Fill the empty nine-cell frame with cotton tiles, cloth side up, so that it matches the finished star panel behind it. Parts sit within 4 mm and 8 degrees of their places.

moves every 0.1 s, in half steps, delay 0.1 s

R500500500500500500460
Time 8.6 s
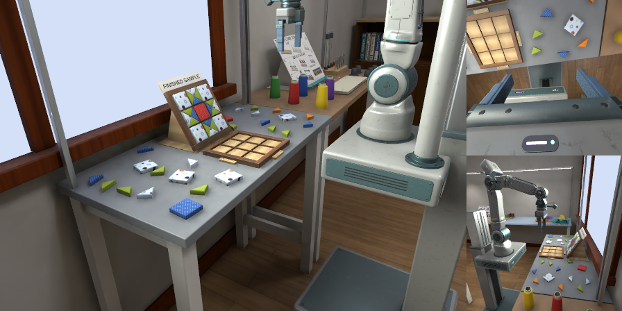C524 R549540557500600500560500580110e613463500

R491504495499500502460
R477510487501500502460
R453520474505500506474
R426530460508498509500
R405538446509498513500
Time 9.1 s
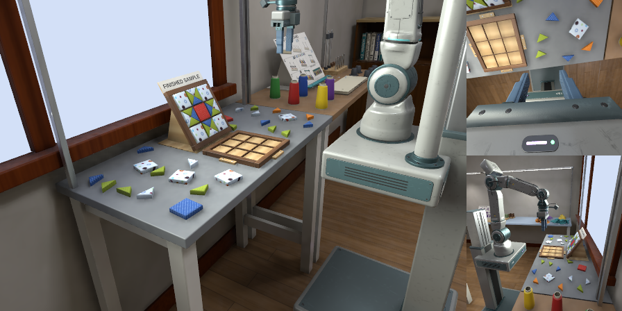C524 R542543554497600502560500580052e612463501

R393544440510498515500
R389546439510498515500
R387546438510498515500
R385546438510498515500
R382546439510498515500
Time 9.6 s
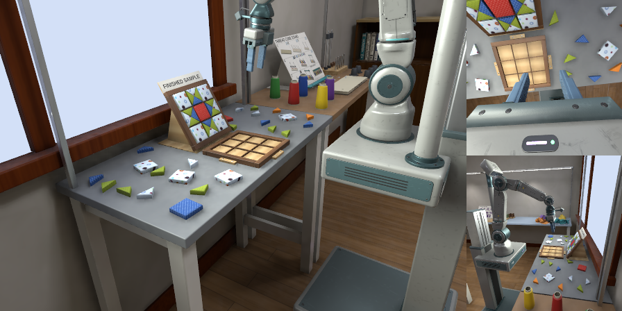C524 R514554539485598511559500581052e602464504

R382546439510498515500
R382548441510498517500
R384548439511498518500
R386546442512498516500
R384546441510498515500
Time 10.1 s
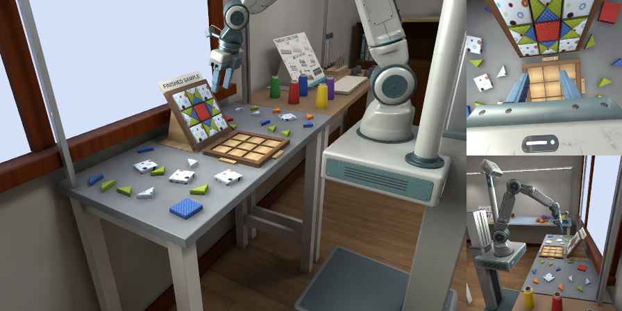C524 R485566523473594520558500582052e581470507

R384546441510498517500
R383548443511498518500
R384546441511498518500
R380548447512498516500
R379550457511498518500
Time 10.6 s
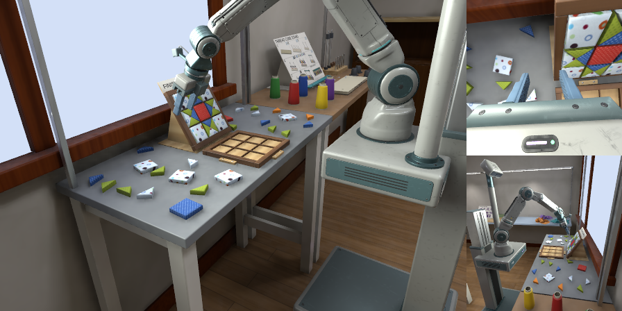C524 R455578508460588527556500583052e557482500

R383552487511498518500
R391554525511498520500
R412562552511498518500
R441576560509498513500
R468574545506498508500
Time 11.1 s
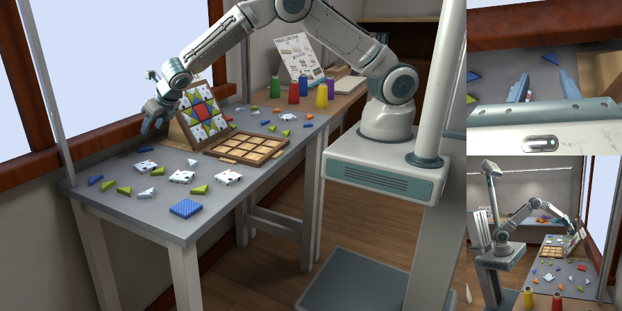C524 R429592510448579534555500583052e538502492

R487562530
R497542512
R499524504
R499510502
hold
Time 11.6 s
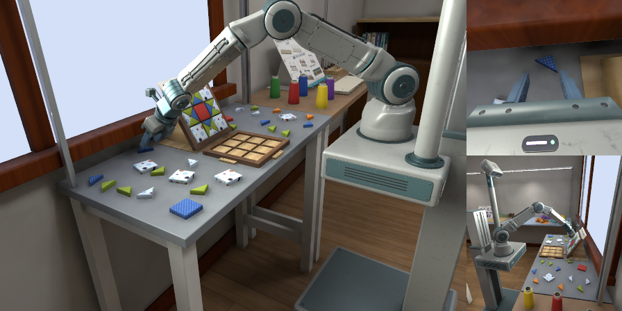C524 R426605515446577535555500584052e532512491

hold
hold
R477506514499500502500
R457512527
R450516536
R458514530
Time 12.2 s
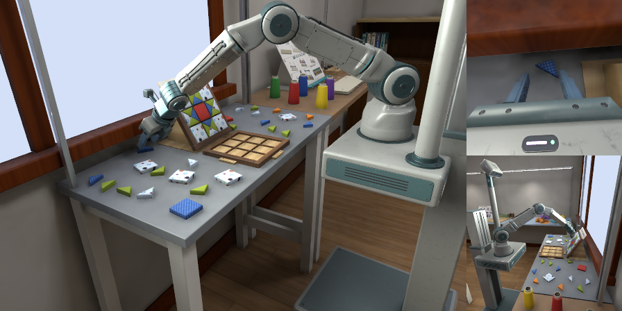C524 R422606518446576535555500584052e529516493

R472516519
R482522511502500501500
R493518504
R498512499
hold
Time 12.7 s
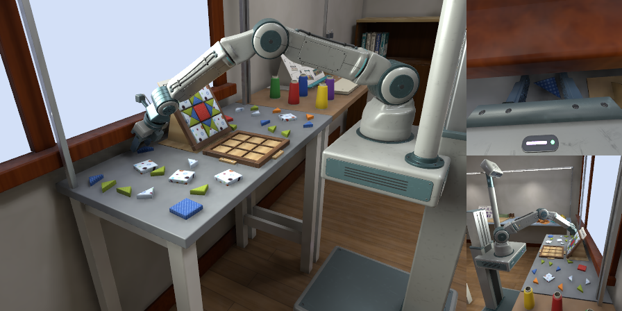C524 R416611522446576536555500584052e525525498

hold
hold
R502498501500500500481
hold
R499500502
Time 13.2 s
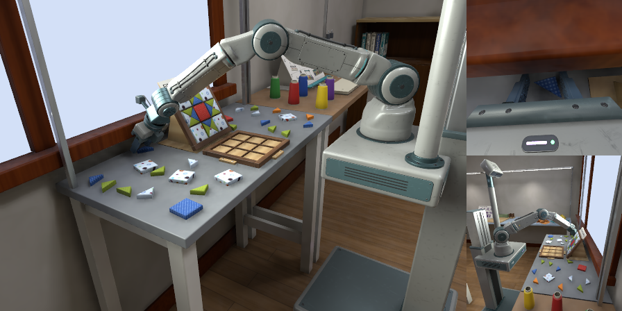C524 R416611522446576536555500584052e525525497

hold
R507500496
R520498487
R539498474
R552498463e524452461
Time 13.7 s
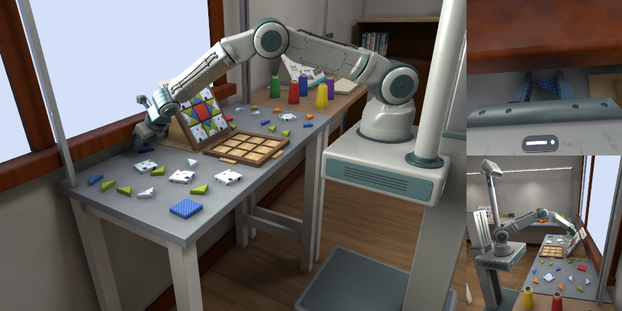C524 R417611521446576536555500584040e526524496

R564498458
R566500459
R561502463
R546502470
R531502480
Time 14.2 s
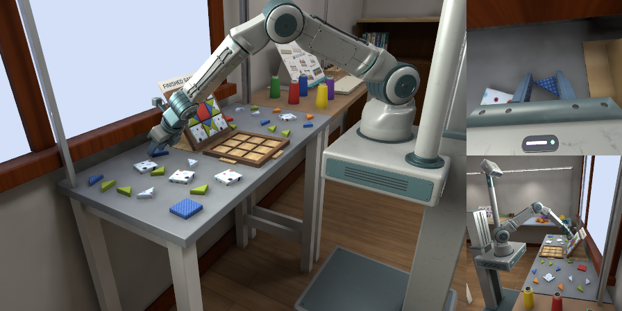C524 R432611511445576535554500584040e532512483

R518502489
R507502496500500500510
R502502499500500500509
hold
hold
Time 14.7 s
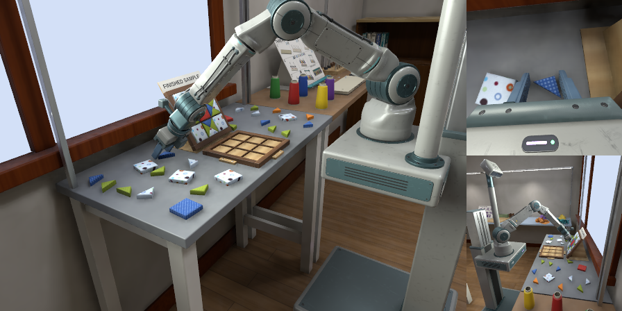C524 R436612508446576536555500584049e535510478

hold
hold
R500484500
R503470497498498499500
R508452486494488492500
R514448473490476483494
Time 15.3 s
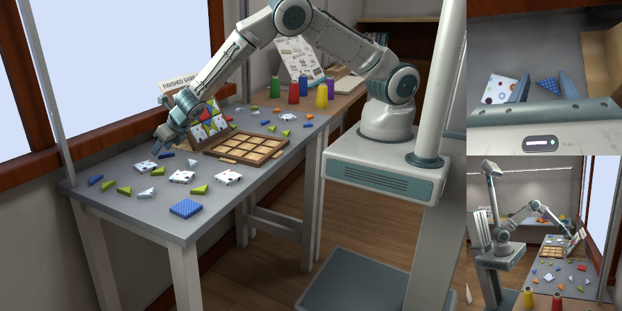C524 R437608508446577534554500584049e536508479

R519456462488462476500
R524476453488454469500
R521490456489448466500
R518496468490448464500
R512498489492448462500
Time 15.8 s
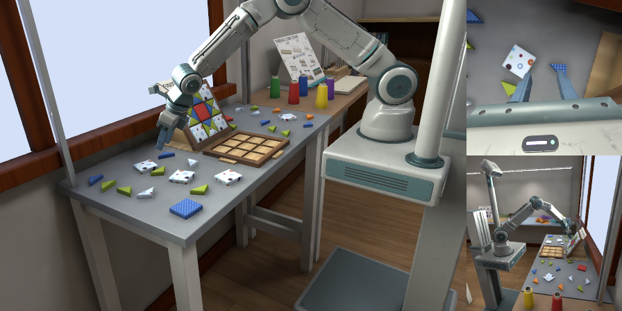C524 R442600498458590510520499598043e539500504

R507500506497448462500
R500502529500448463500
R495506544502450463500
R492510550505456468500
R494516544505462474500
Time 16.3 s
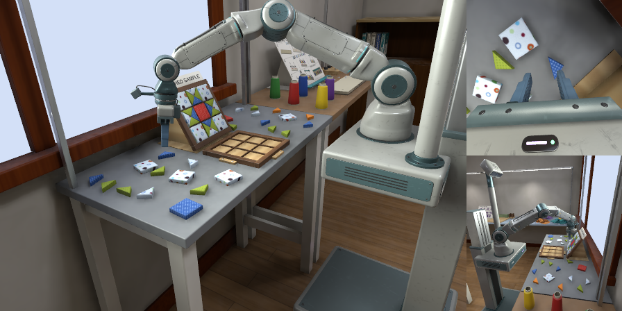C524 R442601504489599497476500597043e532515520

R496522528505474483500
R497526516505486491500
R498522506503494497500
R499512502
hold
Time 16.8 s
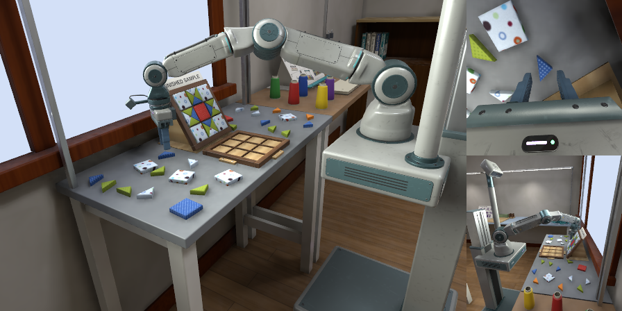C524 R441606509500600500460500592043e526528519

hold
hold
R498514501
R495526503
R496532501
R498526499
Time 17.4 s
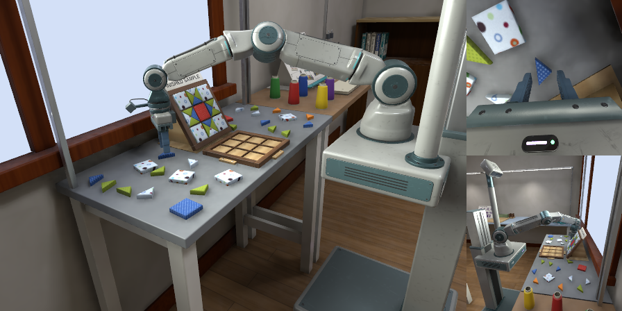C524 R440609509500600500460500592043e526530519

R500516500
R500508500500500500460
R500502500500500500460
R500500500500500500474
hold
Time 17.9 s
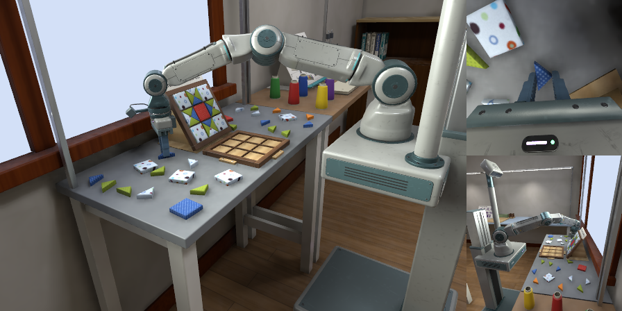C524 R440612509500600500460500592027e525532519

R502498501
R502484501
R501466496
R506444473
R517436449500502500500
R551452440500512500500e532422499
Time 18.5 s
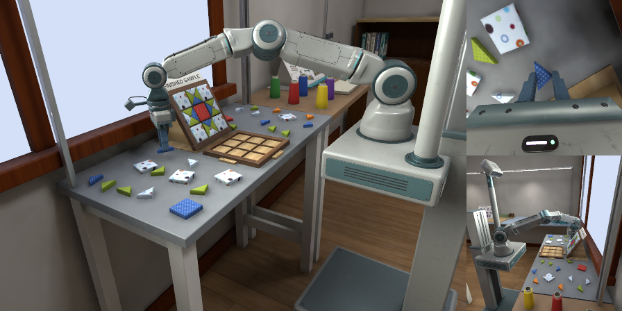C524 R441605506500600500461500592027e526528518

R586480456500528500500e549404518
R612496495500540500500
R622498531499546498500
R626500553499550498500
R624500561499550498500
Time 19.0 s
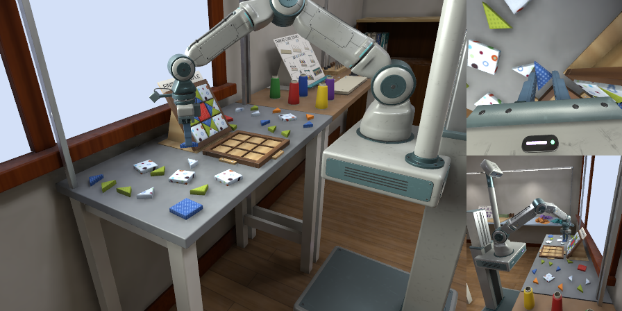C524 R465600502499600500488500599027e539505522

R623500563501550498500
R621500562501550498500
R622500560501550498500
R618502559500548500500
R609504554500544500500e569456507
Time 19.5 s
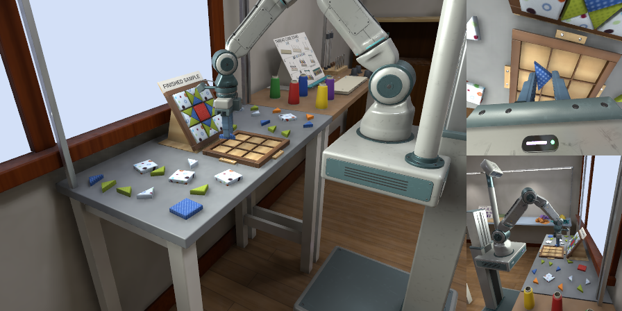C524 R496601518500600500532500595027e559485525

R596510549501538498500
R569516535499528498500
R542522520498518499500
R518520509
R507514504
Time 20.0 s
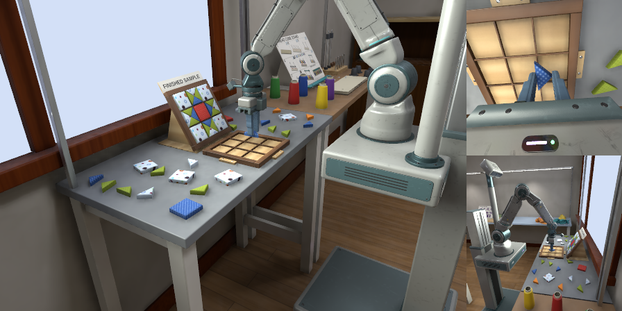C524 R515604527500600500555501583027e571478527

hold
hold
hold
R498506501502500501504
R497512503502502501500
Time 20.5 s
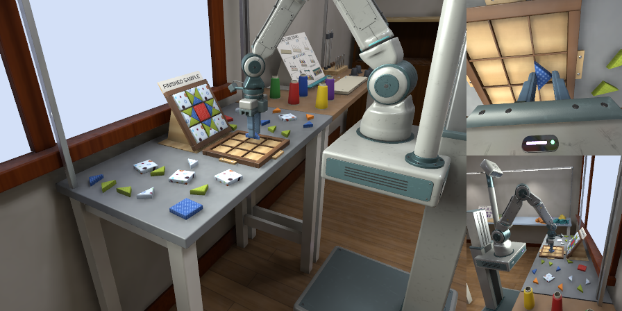C524 R515606527500600500555500583027e570479527

R499516502
R499516502
R502512501
R500510500
R500508500
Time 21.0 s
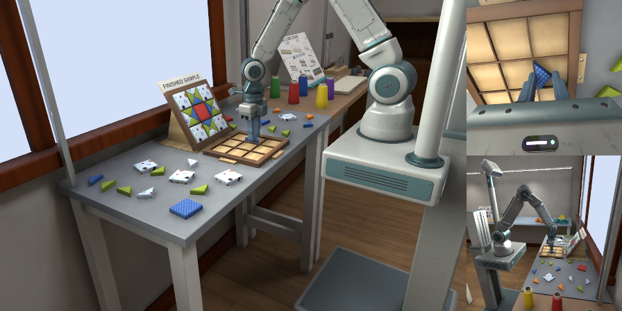C524 R515609527500600501556500583027e568480528

R498506499500500500510
R498502499500500500508
hold
hold
R500498500
R501484502
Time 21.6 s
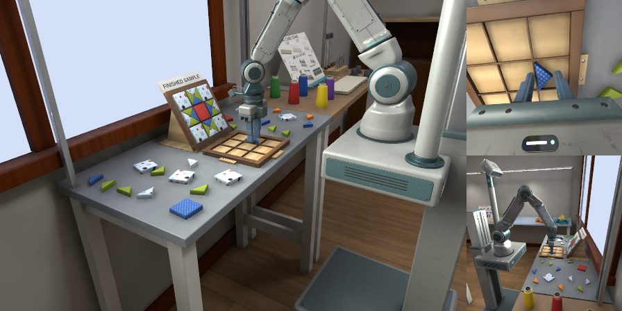C524 R515610527500600501556500583035e567481528

R501468511500506500500
R498456541500524500500
R497456576500546500520
R497470605500562500500
R497484620500570500500
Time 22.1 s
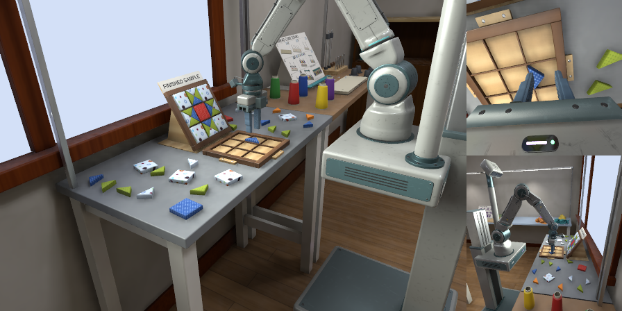C524 R514603535500600501569500573049e572478528

R493494625500576500500
R486498621500578500500
R468500610500580500500
R451502592500582500500
R429508557500574500500e446546520
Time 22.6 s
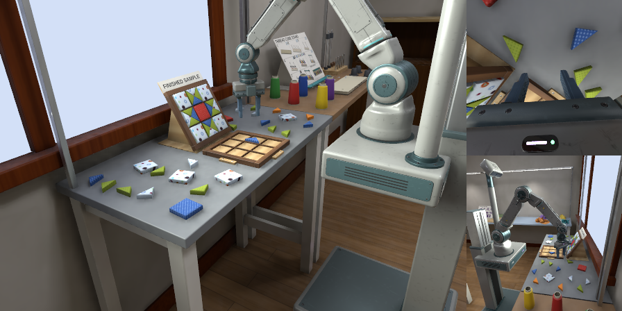C524 R511600565500600500599500514055e570483536

R420516525500562500500e441548508
R437526503500540500500e449542502
R465532498502520501500e464530502
R487526501502508501500
R498516501
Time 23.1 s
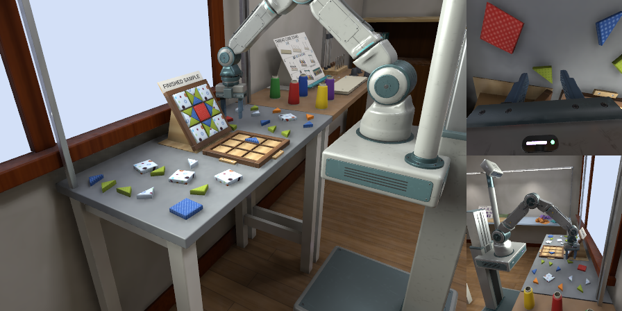C524 R496605572500600500595500469055e557494539

hold
hold
R500500500
hold
R500502500
R500512500500498500500
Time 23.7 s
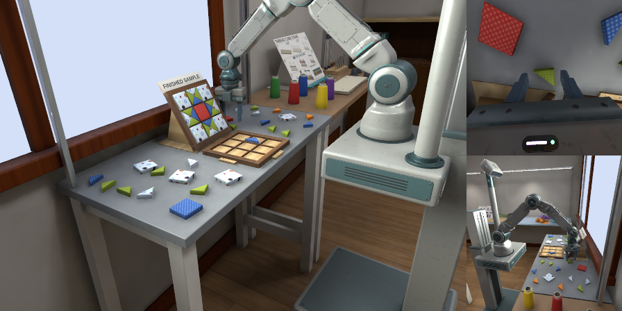C524 R496607573500600500595500467055e556495539

R500524500
R500528500
R500524500
R500516500
R500510500502500501460
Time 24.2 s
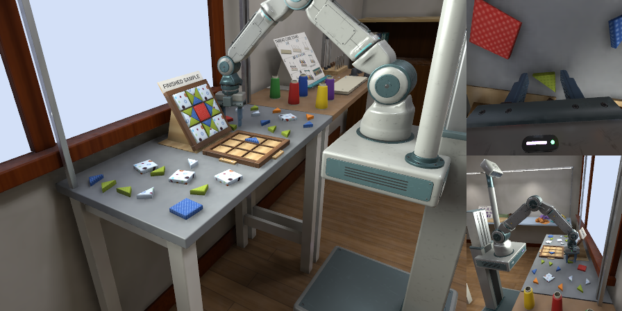C524 R496613573500600500595500468055e554497540

R500502500502500501460
R500500500500500500460
R500500500500500500490
R500498500500500500490
R501482498500500500490
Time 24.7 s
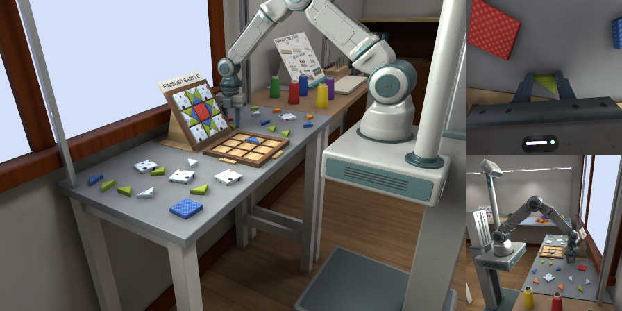C524 R495614573500600501595500468038e554498540

R504466499500496500500
R523444500500484500500
R544432498500468500500
R567448486500446500500
R574476467498428499500
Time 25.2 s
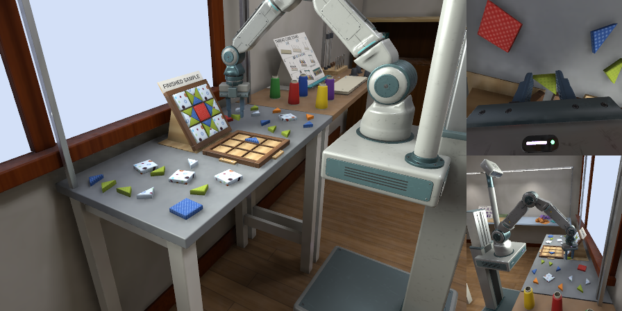C524 R501602572500600501599501483038e560491539

R554496436499418498500
R526500412498416499500
R502500392500418500500
R491500387500420500500e505488476
R485500385500422500500e498492479
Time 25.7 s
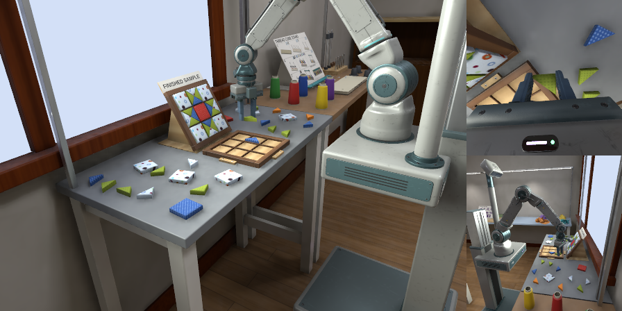C524 R510601552499600501585500552038e571481534

R483502387498424499500
R481500384498424499500
R481500384500424500500
R483502385500424500500
R483504387500426500500
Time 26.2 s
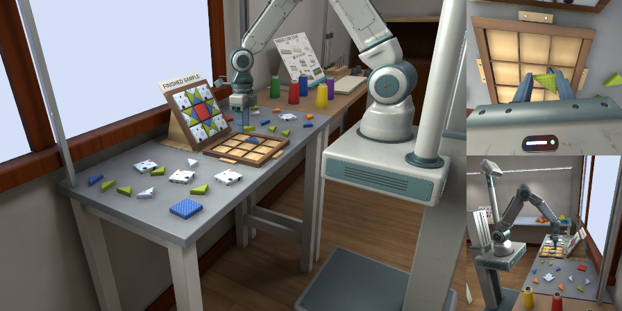C524 R505601523500600501533500594038e568480528

R484510397498432499500
R486514411498440499500
R491520437500458500500
R493524460500474500500
R497520482
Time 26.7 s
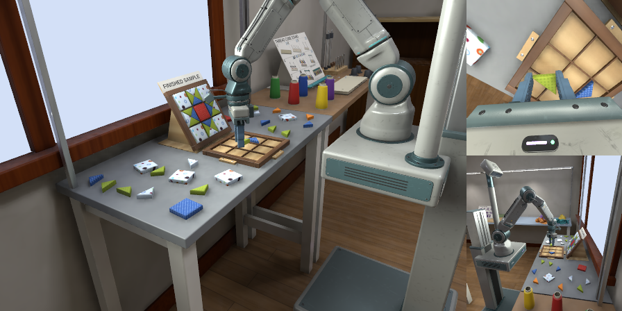C524 R502604501500600501483500599038e561483523

R499514496
hold
hold
hold
R499506502502498501504
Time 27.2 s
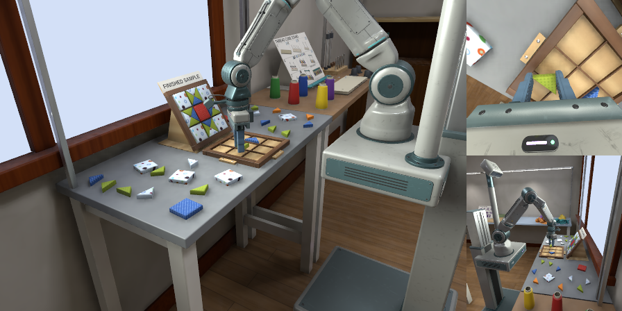C524 R502607500500600500480500598038e558485523

R499512502
R499516502
R499516502
R499512502499500502500
R500506500499500502510
